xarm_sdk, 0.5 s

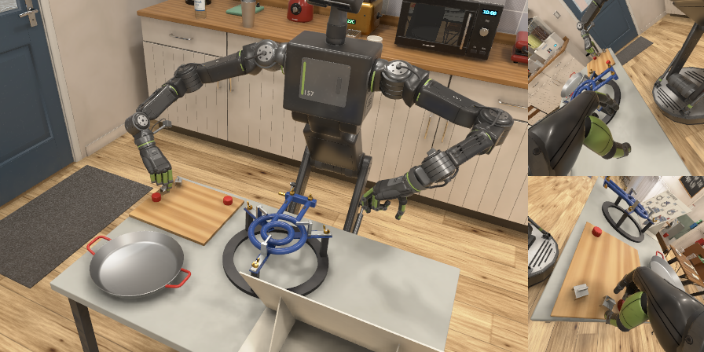R 429 -427 46, 1 1 -100, 39 92 1, 22, tips 15 21 124, 15 72 125, 7 44 74, -10 40 66, -21 39 60. L 395 298 165, -4 -1 -100, -1 100 -1, 66, tips 15 -6 124, 23 -87 125, 6 -87 125, -10 -40 66, -22 -39 60. Base. Camera 1490 394 967, -76 -33 -56, -41 91 3
right.set_servo_cartesian([429.2, -426.8, 45.9, 179.5, 0.1, 156.8])
right.set_gripper_position(196)
right.move_thumb(15.2, 21.1, 123.9)
right.move_index(15.2, 72.3, 125.3)
right.move_middle(6.6, 44.1, 74.3)
right.move_ring(-9.7, 39.8, 66.0)
right.move_little(-21.0, 38.8, 59.9)
left.set_servo_cartesian([395.3, 298.4, 165.2, -179.6, -2.6, -179.5])
left.set_gripper_position(587)
left.move_thumb(15.2, -6.1, 124.4)
left.move_index(23.5, -87.4, 125.4)
left.move_middle(6.4, -87.5, 125.0)
left.move_ring(-10.0, -40.0, 65.9)
left.move_little(-21.6, -39.3, 59.6)
base.move(0.0, 0.0, 0.0)

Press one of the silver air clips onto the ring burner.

right.set_servo_cartesian([428.9, -427.6, 25.8, 179.6, 0.1, 156.9])
right.set_gripper_position(152)
right.move_thumb(15.4, 25.0, 124.4)
right.move_index(15.3, 67.8, 125.2)
right.move_middle(5.7, 43.3, 74.7)
right.move_ring(-9.8, 39.8, 65.5)
right.move_little(-21.0, 38.8, 58.9)
left.set_servo_cartesian([395.4, 298.4, 165.6, -179.5, -2.6, -179.5])
left.set_gripper_position(588)
left.move_thumb(15.4, -6.2, 124.3)
left.move_index(23.8, -87.8, 125.6)
left.move_middle(6.3, -88.0, 125.1)
left.move_ring(-10.1, -39.9, 65.5)
left.move_little(-20.8, -39.5, 59.2)
